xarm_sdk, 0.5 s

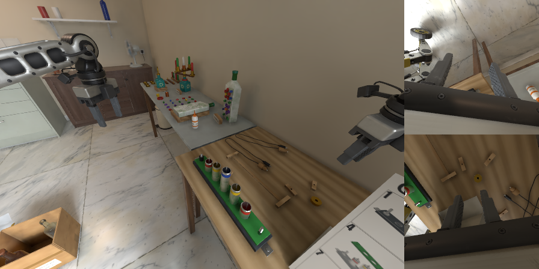R 473 -245 999, 13 9 -99, 54 -84 0, 31. L 440 460 1009, 0 0 -100, 100 6 0, 64. Base. Camera 124 27 1245, 78 25 -58, 30 -95 0
right.set_servo_cartesian([472.6, -245.2, 998.8, -179.8, -9.1, 32.6])
right.set_gripper_position(236)
left.set_servo_cartesian([439.9, 459.9, 1008.9, 179.8, 0.2, 93.2])
left.set_gripper_position(493)
base.move(0.0, 0.0, 0.0)

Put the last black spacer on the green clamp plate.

right.set_servo_cartesian([450.4, -392.8, 1007.3, -180.0, -2.6, 32.4])
left.set_servo_cartesian([439.9, 459.8, 1009.1, 179.8, 0.1, 93.2])
